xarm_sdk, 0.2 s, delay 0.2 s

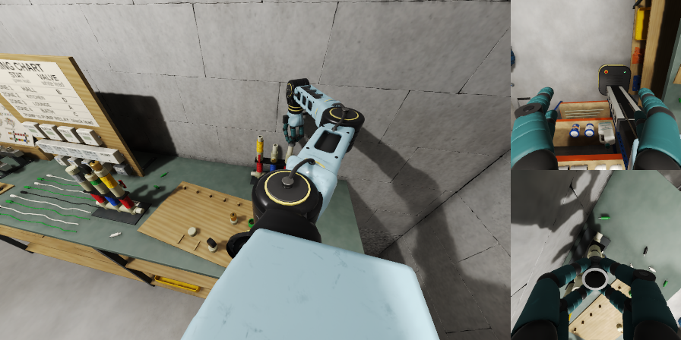R 90 -779 286, -5 -2 -100, -59 81 1, 11, tips 19 -14 130, 19 13 130, -19 8 130, -19 -8 130. L 291 258 446, 0 0 -100, 0 -100 0, 112, tips 19 66 131, 19 -66 131, -19 -66 131, -19 66 131. Base. Head -74 43. Camera 73 -82 717, 20 -71 -68, -96 -27 0
right.set_servo_cartesian([90.1, -779.0, 285.9, 179.2, -2.7, -144.1])
right.set_gripper_position(84)
right.move_thumb(18.7, -14.1, 130.1)
right.move_index(18.6, 13.1, 129.7)
right.move_middle(-18.6, 8.2, 130.0)
right.move_ring(-18.6, -8.5, 129.6)
left.set_servo_cartesian([291.1, 258.5, 446.2, -179.9, 0.1, 0.1])
left.set_gripper_position(850)
left.move_thumb(18.6, 66.1, 131.0)
left.move_index(18.6, -66.1, 131.0)
left.move_middle(-18.6, -66.1, 131.0)
left.move_ring(-18.6, 66.1, 131.0)
base.move(0.0, 0.0, 0.0)
head.move(-74.5, 42.8)

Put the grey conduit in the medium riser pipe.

right.set_servo_cartesian([90.7, -779.3, 260.3, 179.2, -2.7, -144.1])
right.set_gripper_position(0)
right.move_thumb(17.5, -3.5, 125.5)
right.move_index(20.6, -3.7, 121.1)
right.move_middle(-17.1, 3.0, 127.3)
right.move_ring(-16.6, -3.9, 128.2)
left.set_servo_cartesian([291.0, 258.4, 446.3, -179.9, 0.2, 0.1])
base.move(0.1, 0.0, 0.0)
head.move(-74.3, 42.8)
